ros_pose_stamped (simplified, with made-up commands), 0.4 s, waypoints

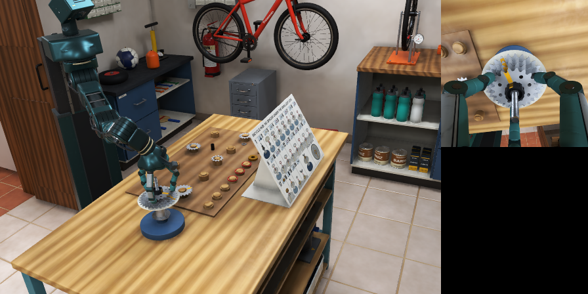R 682 16 144, 1 -1 -100, -19 -98 1, 79, tips 0 -48 153, 41 24 153, -42 24 152. Base. Camera 1764 -381 849, -77 46 -45, 54 84 -7
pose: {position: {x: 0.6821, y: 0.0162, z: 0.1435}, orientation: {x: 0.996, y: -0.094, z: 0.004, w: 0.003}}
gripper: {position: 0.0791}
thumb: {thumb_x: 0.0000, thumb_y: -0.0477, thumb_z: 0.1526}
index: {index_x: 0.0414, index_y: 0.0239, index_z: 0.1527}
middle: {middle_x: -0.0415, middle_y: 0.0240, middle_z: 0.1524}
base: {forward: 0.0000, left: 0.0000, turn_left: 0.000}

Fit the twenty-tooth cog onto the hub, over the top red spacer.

pose: {position: {x: 0.6820, y: 0.0161, z: 0.1443}, orientation: {x: 0.996, y: -0.094, z: 0.002, w: 0.000}}
gripper: {position: 0.0846}
thumb: {thumb_x: 0.0000, thumb_y: -0.0508, thumb_z: 0.1526}
index: {index_x: 0.0446, index_y: 0.0253, index_z: 0.1528}
middle: {middle_x: -0.0443, middle_y: 0.0254, middle_z: 0.1525}
base: {forward: 0.0001, left: 0.0000, turn_left: 0.000}
